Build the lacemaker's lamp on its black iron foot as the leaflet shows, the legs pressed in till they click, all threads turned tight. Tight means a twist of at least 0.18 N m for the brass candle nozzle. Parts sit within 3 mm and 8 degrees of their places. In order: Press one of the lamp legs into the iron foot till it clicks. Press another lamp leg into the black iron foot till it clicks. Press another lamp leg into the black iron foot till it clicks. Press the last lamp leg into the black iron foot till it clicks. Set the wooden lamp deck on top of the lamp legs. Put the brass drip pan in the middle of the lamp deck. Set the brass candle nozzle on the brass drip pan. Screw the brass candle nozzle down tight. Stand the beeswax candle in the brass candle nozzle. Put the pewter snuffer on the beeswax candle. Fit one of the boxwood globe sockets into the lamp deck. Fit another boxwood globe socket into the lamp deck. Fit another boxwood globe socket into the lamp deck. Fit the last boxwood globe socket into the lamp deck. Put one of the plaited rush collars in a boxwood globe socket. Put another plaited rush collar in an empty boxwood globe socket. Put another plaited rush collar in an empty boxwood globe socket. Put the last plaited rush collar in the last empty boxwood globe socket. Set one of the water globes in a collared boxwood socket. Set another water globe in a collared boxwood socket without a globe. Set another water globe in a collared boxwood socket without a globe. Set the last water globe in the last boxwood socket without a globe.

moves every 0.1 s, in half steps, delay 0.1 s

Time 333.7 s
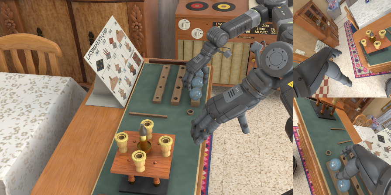C538 R538716546501600500410501457067t515505625i524588626m506587625r490540566l478539559e627655593 L532638391500600500600500505096t515512623i521394624m504394625r487393622l472396602e586632331

hold
hold
R500512497
R500528497500500503500
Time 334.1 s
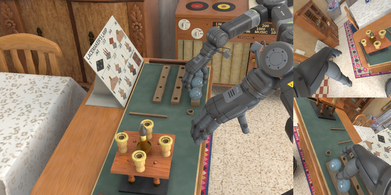C538 R538717546500600500410501457067t515505625i524588626m506587625r490540566l478539559e626655593 L533638391500600500600500505096t515512623i521394624m504394625r487393622l472396602e586632331

R499540499
R500540500
R500536500
R499532499
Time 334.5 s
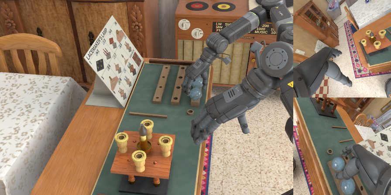C538 R538725546499600500410500457067t515505625i524588626m506587625r490540566l478539559e625654594 L532638391500600500600500505096t515512623i521394624m504394625r487393622l472396602e586632331

R499520499
hold
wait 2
Rt500504500i500496500m500495500
hold
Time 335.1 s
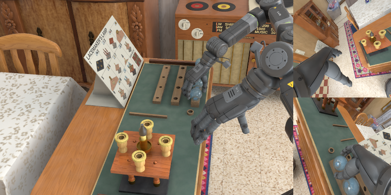C538 R538728546499600500410499457067t515505625i524588626m506587625r490540566l478539559e623654594 L532638391500600500600500505096t515512623i521394624m504394625r487393622l472396602e586632331

Rm500495500
Rt500504500i500496500m500495500
Ri500496500m500495500
Rt500504500i500496500m500495500
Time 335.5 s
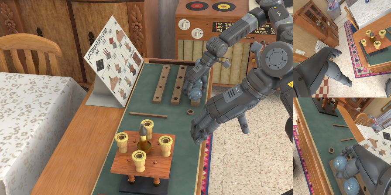C538 R538728546499600500410499457057t515510625i524583626m506581625r490540566l478539559e623654594 L532638391500600500600500505096t515512623i521394624m504394625r487393622l472396602e586632331

Rt500504500i500495500m500495500
Rt500504500i500495500m501500500
Rt500499500i500495500
Ri500498500
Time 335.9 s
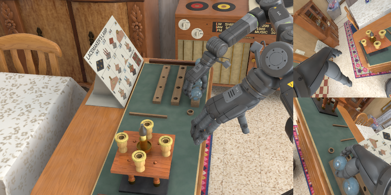C538 R538728546499600500410499457050t515513625i524577626m506579625r490540566l478539559e623654594 L532638391500600500600500505096t515512623i521394624m504394625r487393622l472396602e586632331

Rt500504499m500496499
Rt500509499i499496499m499494499r500501498l501500498
Rt500513499i499494499m499493499r500500497
Rl501500497
Rt501512499i500493499m500493499r500500497
Rr500500497l501500498
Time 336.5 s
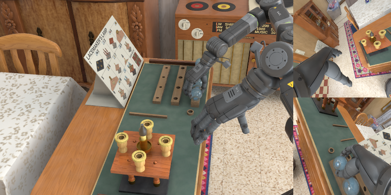C538 R538728546499600500410499457047t515514625i523576625m506577625r490540563l479539556e623654594 L532638391500600500600500505096t515512623i521394624m504394625r487393622l472396602e586632331

Rr500500497l500500498
Rr500500497l500500498
hold
R500496500r500501497l500501498
R500478500
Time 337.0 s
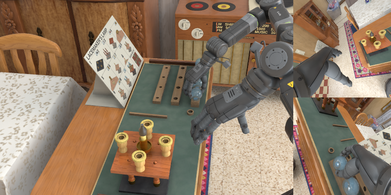C538 R538728546499600500410499457047t515514625i524576625m506577625r490540559l479540554e624654594 L532638391500600500600500505096t515512623i521394624m504394625r487393622l472396602e586632331

R501456499
R500432497t500512498r500501499l500501498
R499416493
R485412467
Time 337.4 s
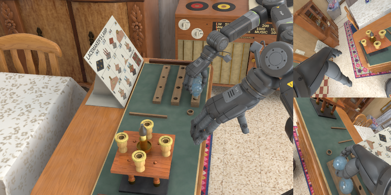C538 R538716546499600500410499457047t515514624i524576625m506576626r490541557l478541551e627654593 L532638391500600500600500505096t515512623i521394624m504394625r487393622l472396602e586632331

R470418439r499501499l500501500
R455432412
R449444401
R445450394e370480486 Le500498500
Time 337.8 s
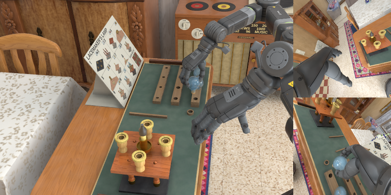C538 R531703531499600500410500457047t515514624i524576625m506576626r490542556l478542551e612654594 L533638391500600500600500505096t515512623i521394624m504394625r487393622l472396602e586632331

R448452394
R448450397
R451454397
R449450395500500500500
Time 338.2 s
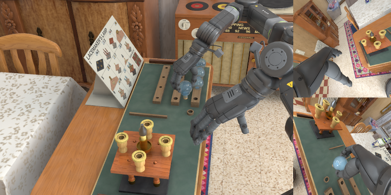C538 R521694511500600500410500457047t515514624i524576625m506576626r490542556l478542551e586648587 L532639391500600500600500505096t515512623i521394624m504394625r487393622l472396602e586631331

R449450395e387464435
R449450395e394460425
R449450395e404458418
R452452395
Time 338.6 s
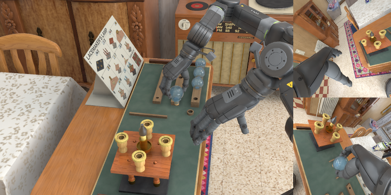C538 R510685491500600501410501457047t515514624i524576625m506576626r490542556l478542551e565641573 L532638391500600500600500505096t515512623i521394624m504394625r487393622l472396602e586631331

R451452397
R452450398
R451450397
R452450398e448464397
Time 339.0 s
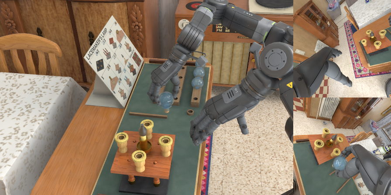C538 R500676470500600501410501457047t515514624i524576625m506576626r490542556l478542551e551635554 L532639390500600500600500505096t515512623i521394624m504394625r487393622l472396602e586631331

R452450398
R452450398
R452452398
R451452399
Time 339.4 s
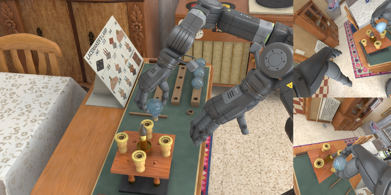C538 R490667450501600501410501457047t515514624i524576625m506576626r490542556l478542551e543629533 L532639390500600500600500505096t515512623i521394624m504394625r487393622l472396602e586631331

R451458399e483480373
R452484404501500501500e490494377
R458518412e493514388
R472562446e492534438
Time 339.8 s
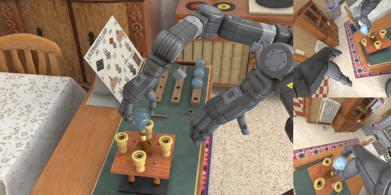C538 R481663430501600502410502457047t515514624i524576625m506576626r490542556l478542551e540628509 L532639390500600500600500505096t515512623i521394624m504394625r487393622l472396602e586631331

R487590479
R497584503
R501560507
R501528504
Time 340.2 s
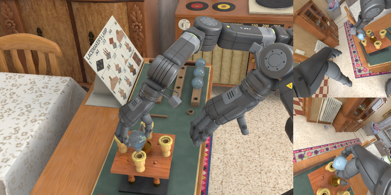C538 R479678427500600502410501457047t515514624i524576625m506576626r490542556l478542551e539635507 L532639391500600500600500505096t515512623i521394624m504394625r487393622l472396602e586631331

hold
hold
hold
hold
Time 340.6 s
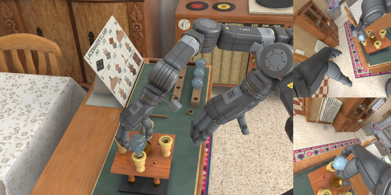C538 R479680426500600502410501457047t515514624i524576625m506576626r490542556l478542551e538636507 L532639390500600500600500505096t515512623i521394624m504394625r487393622l472396602e586631331

hold
R503498506
R504496507
R506496508
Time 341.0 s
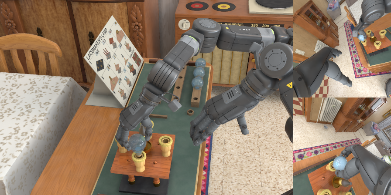C538 R479680427500600502410501457047t515514624i524576625m506576626r490542556l478542551e538636507 L532639390500600500600500505096t515512623i521394624m504394625r487393622l472396602e586631331

hold
hold
Ri498493499m501493498r500501499
hold
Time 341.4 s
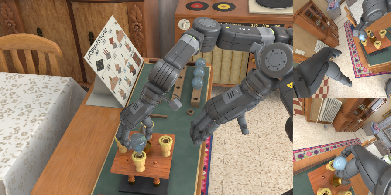C538 R479680428500600502410501457047t515514624i524576625m506576626r490542556l478542551e538636508 L532639390500600500600500505096t515512623i521394624m504394625r487393622l472396602e586631331

hold
R501500501
R501502501
hold
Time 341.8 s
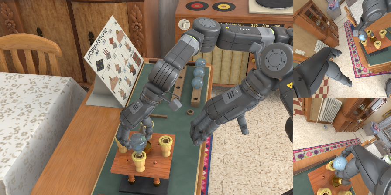C538 R479681428500600502410501457047t515513624i523576625m507576625r490543556l478542551e538637508 L532639390500600500600500505096t515512623i521394624m504394625r487393622l472396602e586631331

hold
R503498503
hold
R503500503
R503504503
R503506503
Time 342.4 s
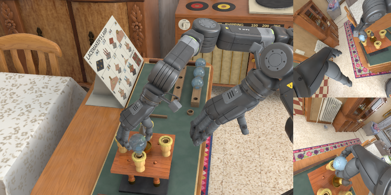C538 R479681428500600502410501457047t515513624i523576625m507576625r490543556l478542551e538637508 L532639390500600500600500505096t515512623i521394624m504394625r487393622l472396602e586631331

R501506501
R501504501
hold
hold
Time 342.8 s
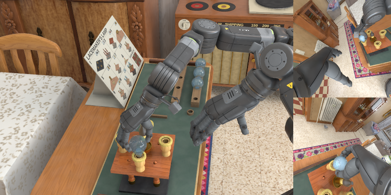C538 R479683427500600502410501457047t515513624i523576625m507576625r490543556l478542551e538638508 L532639390500600500600500505096t515512623i521394624m504394625r487393622l472396602e586631331

hold
hold
R503496503
Ri500494499
R504496501
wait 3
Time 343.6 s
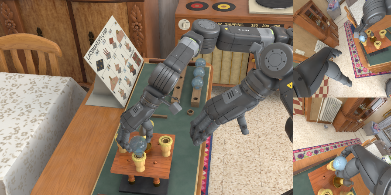C538 R479683427500600502410501457047t515513624i524575625m507576625r490543556l478542551e538638508 L532639390500600500600500505096t515512623i521394624m504394625r487393622l472396602e586631331

R501506501
R503516503
R503524503
R504526504
R503526503
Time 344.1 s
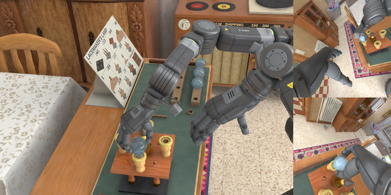C538 R480685427500600501410501457047t514513624i524575625m507576625r490543556l478542551e538640508 L532639390500600500600500505096t515512623i521394624m504394625r487393622l472396602e586631331

hold
hold
hold
hold
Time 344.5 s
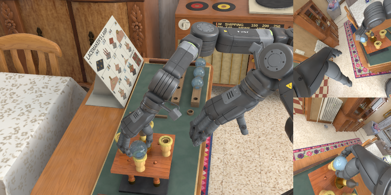C538 R479688427500600502410501457047t514513624i524575625m507576625r490543556l478542551e538640508 L532639390500600500600500505096t515512623i521394624m504394625r487393622l472396602e586631331

Rt502513499
Rt502510500i499496500m500495499
Rt500503500i500499500m500498500
Rt499500500i500501500m500501500
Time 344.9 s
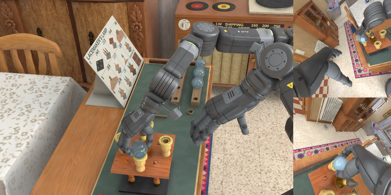C538 R479688427500600502410501457048t515513624i524576625m507576625r490543556l478542551e538640508 L532639390500600500600500505096t515512623i521394624m504394625r487393622l472396602e586631331

Rt499499500m500501500
Rt499498500i500502500m500502500
Rt500497500i500502500m500502500
Rt500495500i500507500m500507500r500499501l500499501
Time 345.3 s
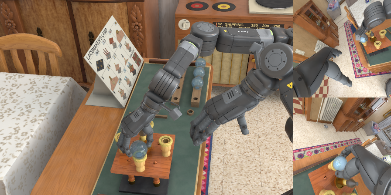C538 R479688427500600502410501457052t514511624i524578625m507578625r490543556l478542551e538640508 L532639390500600500600500505096t515512623i521394624m504394625r487393622l472396602e586631331

Rt500494500i500510500m500509500r500499502l500500503
Rt501496500r500498506l500499504
R503498503r500499504l501498506
Rm499502500r500497504
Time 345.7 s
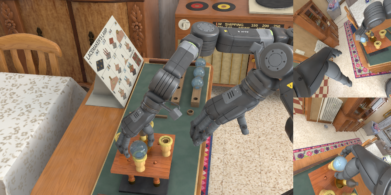C538 R479688427500600502410501457066t515506624i524587625m507587625r490541560l478541554e538640508 L532639390500600500600500505096t515512623i521394624m504394625r487393622l472396602e586631331

Rr500498503l501500502
R503494503r500499503l500500502
R503478503e503486497
R501456501e506474494
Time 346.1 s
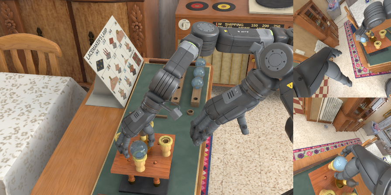C538 R480687427500600502410501457068t515505624i524588625m506588625r490539564l478540558e538640508 L532639390500600500600500505096t515512623i521394624m504394625r487393622l472396602e586631331

R501430501r500501502e509464492
R504414507l501499501e508460494
R515418533500502500500e510460527
R530436564500504500500e510464564
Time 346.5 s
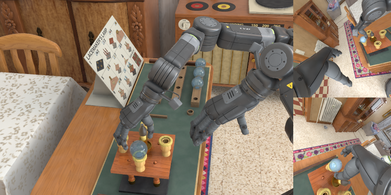C538 R480674428500600502410501457068t515505624i524588625m506588625r490540566l478539560e539632509 L532639390500600500600500505096t515512623i521394624m504394625r487393622l472396602e586631331

R542472593500508500500e511480599
R548502608499510499500e514494610
R551524613499510499500e520506616
R551530610500508500500e527508612
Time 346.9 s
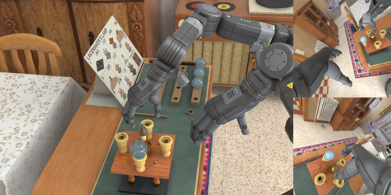C538 R487670445500600501407500462068t515505624i524588625m506588625r490540566l479539560e542630530 L532639391500600500600500505096t515512623i521394624m504394625r487393622l472396602e586631331

R552532609500508500500
R552532609501508499500
R553532613500510497500
R552530612499510499500
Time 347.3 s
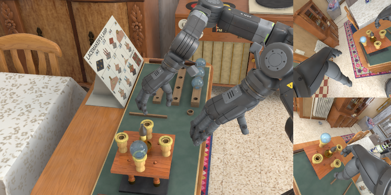C538 R497676466499600501405500467068t515505624i524588625m506588625r490540566l479539560e550633551 L532639390500600500600500505096t515512623i521394624m504394625r487393622l472396602e586631331

R552532612499508499500e563520598
R552532612501508499500
R552530612501508499500
R551530610501510499500
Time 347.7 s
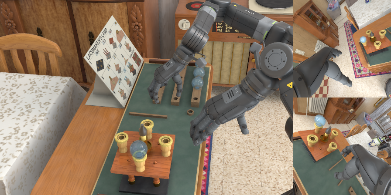C538 R507683488500600500404500473068t515505624i524588625m506588625r490540566l479539560e563638570 L532639391500600500600500505096t515512623i521394624m504394625r487393622l472396602e586631331

R549530609500508500500
R551530608500508500500
R551530610500508500500
R552530609501510499500
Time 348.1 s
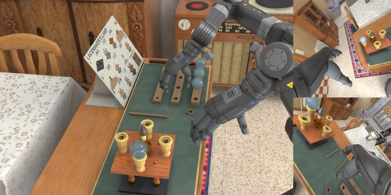C538 R516689509499600500402499479068t515505624i524588625m506588625r490540566l479539560e583645585 L532639391500600500600500505096t515512623i521394624m504394625r487393622l472396602e586631331

R552530609500510497500
R549530606499508499500
R549530606500508500500
R549530609500508500500
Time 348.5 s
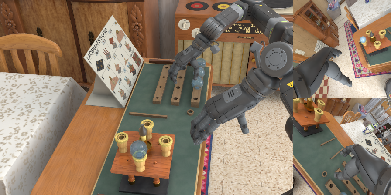C538 R526695531500600499401500485068t515505624i524588625m506588625r490540566l479539560e608652593 L532638391500600500600500505096t515512623i521394624m504394625r487393622l472396602e586631331

R551530608500510500500e626528502
R549530609500510500500e620532493
R546532603500510500500
R544536598501510499500
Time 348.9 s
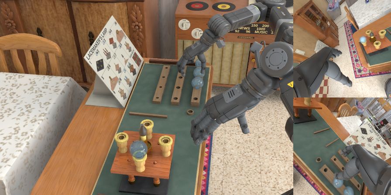C538 R536701552499600499400499491068t515505624i524588625m506588625r490540566l479539560e631658593 L533638391500600500600500505096t515512623i521394624m504394625r487393622l472396602e586631331

R535548578
R525554557
R513554530500502500500e527506493
R503548511
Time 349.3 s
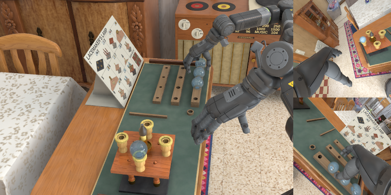C538 R543711566500600500400500495068t515505624i524588625m506588625r490540566l479539560e642659590 L533638391500600500600500505096t515512623i521394624m504394625r487393622l472396602e586631331

R499530499
hold
hold
R499498499
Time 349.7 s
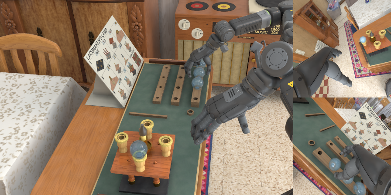C538 R543716567500600499400500496068t515505624i524588625m506588625r490540566l479539560e642659590 L533638391500600500600500505096t515512623i521394624m504394625r487393622l472396602e586631331

hold
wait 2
R496500496
R494500494
hold
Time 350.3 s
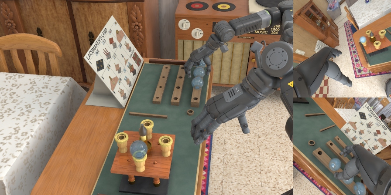C538 R542716567500600500400500496068t515505624i524588625m506588625r490540566l479539560e641659591 L533638391500600500600500505096t515512623i521394624m504394625r487393622l472396602e586631331

hold
R499498499
hold
R499500499
R499514499
R499528499
